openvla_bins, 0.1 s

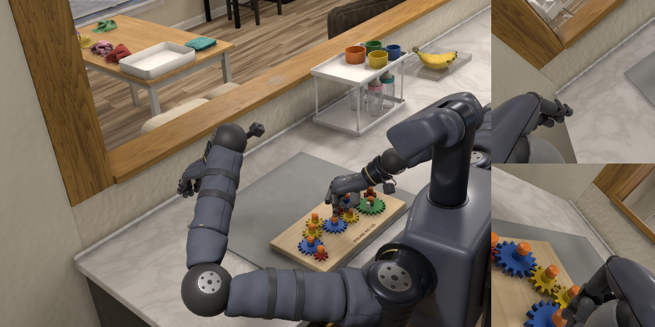R 256 140 1712, -20 82 54, -98 -21 -5, 0, tips 21 44 80, 17 49 125, 6 43 75, -10 40 67, -22 39 60. L -80 79 1402, 9 85 53, 72 31 -62, 96, tips 15 12 123, 21 -106 124, 4 -106 125, -13 -107 122, -28 -104 102. Base. Camera 1109, -10 -85 -52

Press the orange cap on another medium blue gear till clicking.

128 123 125 128 128 128 0 128 128 128 128 128 128 128 128 128 128 128 128 128 128 128 128 128 128 128 128 128 255 128 128 128 128 128 128 128 128 128 128 128 128 128 128 128 128 128 128
